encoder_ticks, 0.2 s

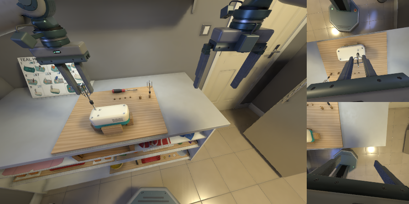R joints 127 47 -92 117 -56 101 -107, 451 -224 1194, 0 0 -100, 0 -100 0, 128. L joints 116 54 -84 119 117 -105 -99, 466 276 1155, 0 0 -100, -20 98 0, 34. Torso joints 671. Base. Camera 137 1 1401, 73 0 -69, 0 -100 0
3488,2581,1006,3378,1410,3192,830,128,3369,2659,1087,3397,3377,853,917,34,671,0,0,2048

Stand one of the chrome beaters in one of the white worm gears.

3488,2581,1006,3378,1410,3192,830,128,3369,2665,1088,3404,3381,851,920,0,671,0,0,2048
